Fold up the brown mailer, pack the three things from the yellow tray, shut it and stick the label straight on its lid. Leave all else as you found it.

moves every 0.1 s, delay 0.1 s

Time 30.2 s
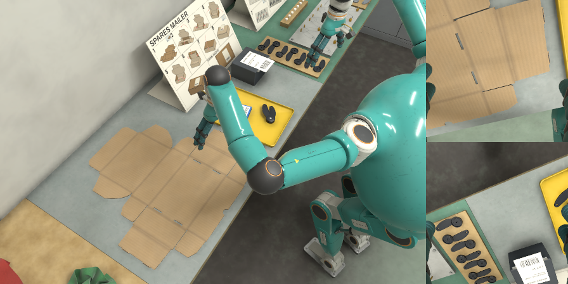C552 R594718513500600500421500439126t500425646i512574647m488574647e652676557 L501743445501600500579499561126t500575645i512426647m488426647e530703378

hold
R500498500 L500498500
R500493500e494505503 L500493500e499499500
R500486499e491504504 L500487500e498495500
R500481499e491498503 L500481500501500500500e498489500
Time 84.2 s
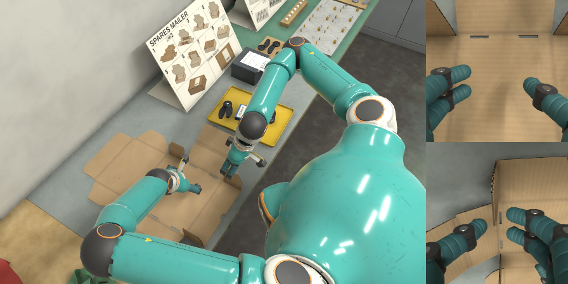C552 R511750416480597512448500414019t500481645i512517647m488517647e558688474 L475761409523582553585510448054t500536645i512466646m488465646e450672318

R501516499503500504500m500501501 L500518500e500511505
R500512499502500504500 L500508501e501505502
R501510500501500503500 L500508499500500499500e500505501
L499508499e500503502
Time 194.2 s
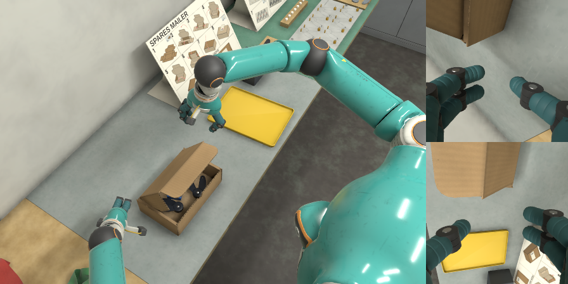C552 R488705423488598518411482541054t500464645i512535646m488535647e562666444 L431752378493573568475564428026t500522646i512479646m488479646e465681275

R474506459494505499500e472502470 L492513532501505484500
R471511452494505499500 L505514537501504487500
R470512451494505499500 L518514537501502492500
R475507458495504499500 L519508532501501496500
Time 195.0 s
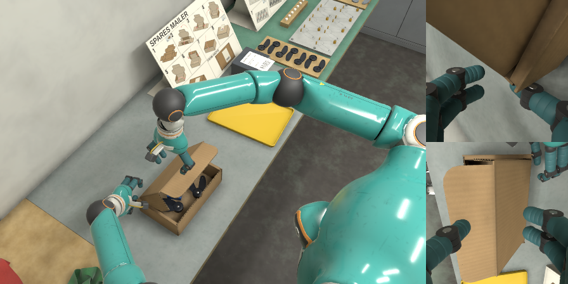C552 R470711394493600505416491553054t500464645i512535646m488535647e542668419 L437760400515571569485570431026t500522646i512479646m488479646e467698300

R500500500500500500500 L500500500
R500501500
R501502499 L500500500t500496500i500503500m500503500
R505511495500501500500 L503504498500502500500t500494500i500505500m500504500
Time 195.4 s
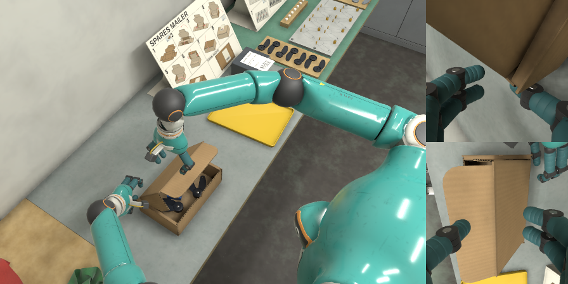C552 R470711394493600505416491553054t500464645i512535646m488535647e542668418 L437760400515571569485570430025t500522646i512479646m488479646e467698300

R510521491500503500500 L506507497501503500500t500494500m500504500
R512525490502502503500 L506506497t500494500i500505500m500504500
R513522491504501506500e508510516 L504502498500501500500i500505500m500504500
R513522491506500509500 L502500499m500504500
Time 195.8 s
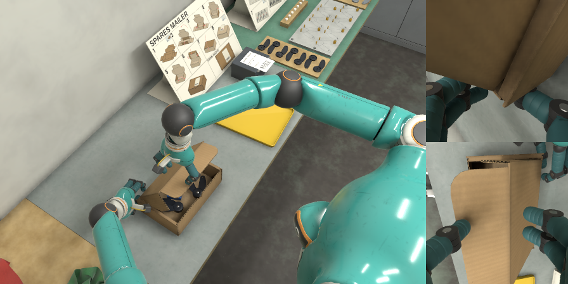C552 R474719390489599507418487555054t500464645i512535646m488535647e543673422 L439762399517571569483571432013t500514646i512485647m488484646e467700299

R513526491508500512500 Lt500497499i500501500m500501500
R511529493509500513500 Lt500500499i500501500m500502500
R507528495509500513500
R502526499509500513500 Lt500501500
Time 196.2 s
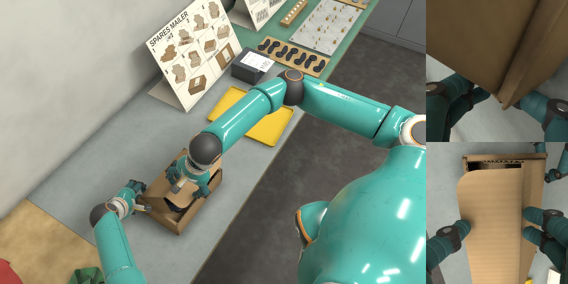C552 R479730387472594519422466552054t500464645i512535646m488535647e547678428 L439762399517571569483571431008t500512645i512488646m488487646e467700298

R498524501508500514500
R494522504507500512500
R491519505507500510500t500501501 L500500500
R494514504505500508500t500502501
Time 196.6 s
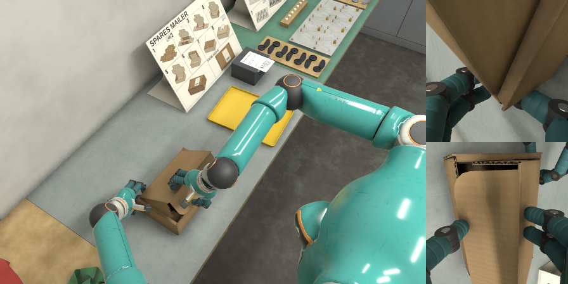C552 R477740388456585530430447547057t500462645i512535646m488536647e548683430 L439762399517571569483571431008t500513645i512488646m488488646e467700298

R498509501503500506500t500503500i500498500m500498500 Lt500500501
R499508501502500503500t500506499i500496500m500495499e499502499
R497510501e499502498
R496510503499500497500i500496500
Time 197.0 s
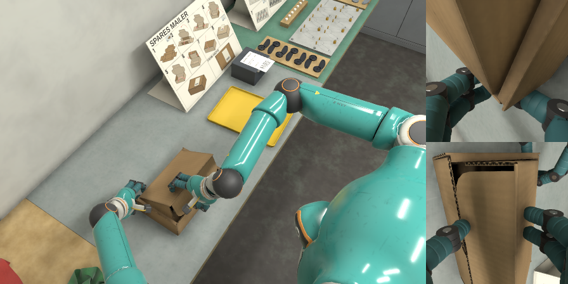C552 R477744389450580533434440545054t500463646i512534646m488534646e548686429 L439762399517571569483571431008t500513646i512488646m488488646e467700298

R496510503496500493500t500504499i500497500m500498500
R496508503492500489500t500502500i500498500m500499501
R496507503490500485500i500499500m500499501
R497510503489500482500t500501500 Lt500499499
